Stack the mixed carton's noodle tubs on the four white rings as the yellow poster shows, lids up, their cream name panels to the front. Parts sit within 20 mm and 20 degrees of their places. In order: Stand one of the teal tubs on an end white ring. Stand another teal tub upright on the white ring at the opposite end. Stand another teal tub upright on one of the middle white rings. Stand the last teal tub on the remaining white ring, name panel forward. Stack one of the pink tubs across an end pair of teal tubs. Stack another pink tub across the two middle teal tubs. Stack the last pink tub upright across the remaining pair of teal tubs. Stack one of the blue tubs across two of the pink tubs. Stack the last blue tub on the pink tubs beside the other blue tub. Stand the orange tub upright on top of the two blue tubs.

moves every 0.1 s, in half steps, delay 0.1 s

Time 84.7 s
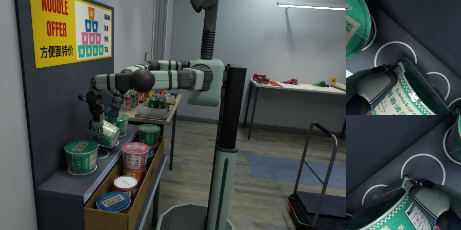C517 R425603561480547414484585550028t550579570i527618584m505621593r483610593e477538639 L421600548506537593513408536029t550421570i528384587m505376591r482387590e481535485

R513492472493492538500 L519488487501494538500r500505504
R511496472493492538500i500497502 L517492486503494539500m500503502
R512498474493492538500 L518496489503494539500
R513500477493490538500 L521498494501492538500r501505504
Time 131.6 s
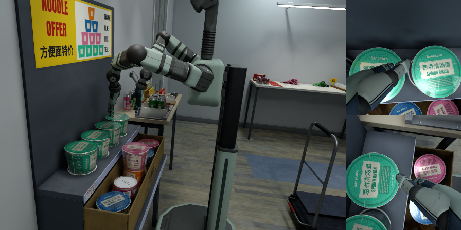C517 R447589604432561460535576555035t557574573i528618584m505624591r481619584e489496647 L439587595548556567562424520037t557426573i528381583m505373588r481380585e469514514

R571508576500502494500 L577506576503500503500
R568516573502502494500 L574514571503500505500
R563530567502502494500 L570528565
R554554556502502494500 L558552556501500502500
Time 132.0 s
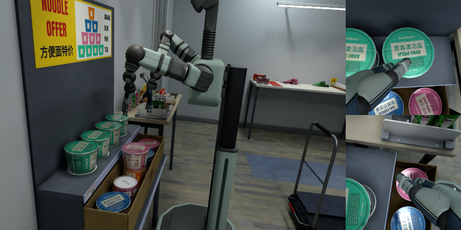C517 R460591618434564461539574554035t557574573i528618584m505624591r481619584e495494662 L453589609547556568563425518037t557426573i528381583m505373588r481380585e467515520

R546576548502502494500 L548574548e482554551
R541586544 L543586543502500501500
R539588543499500496500 L544590541504500501500
R540588540499500496500e485584541 L543588538
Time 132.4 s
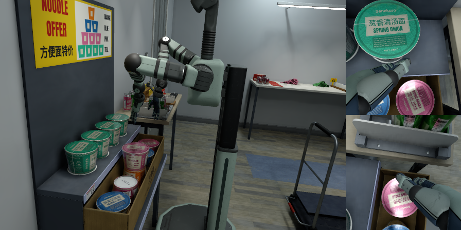C517 R472608630436566462542572554035t557574573i528618584m505624591r481619584e492504669 L465606621547556569564425517037t557426573i528381583m505373588r481380585e464524531

R539590537501502496500e487590536 L541588536501500502500
R528594525 L528592523
R515592513 L514594510
R506576502 L504578501
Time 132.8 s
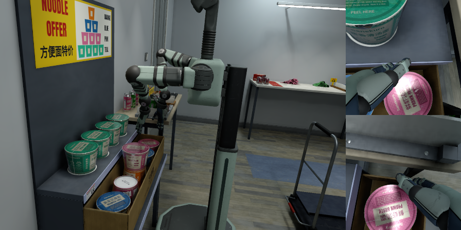C517 R478629637437568462545571554035t557574573i528618584m505624591r481619584e489522676 L473626628546556569565426517037t557426573i528381583m505373588r481380585e464539541

R501554498 L503554497
R501528496 L503528497
hold
hold
